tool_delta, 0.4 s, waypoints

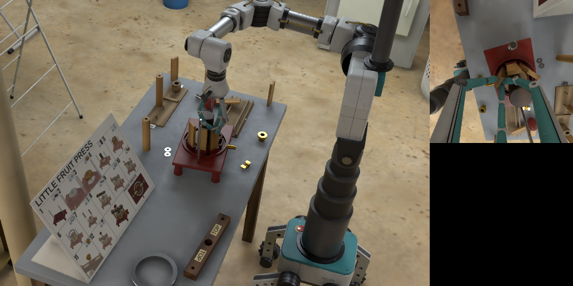R 84 1213 1459, 4 100 -4, -55 6 83, 9, tips 0 -16 199, 5 5 199, -7 5 199. Base. Camera 1378, 5 66 75, 100 -7 0

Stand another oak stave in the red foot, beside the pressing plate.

R500500500500500500507t500498500i504502500m496502500 B500500500
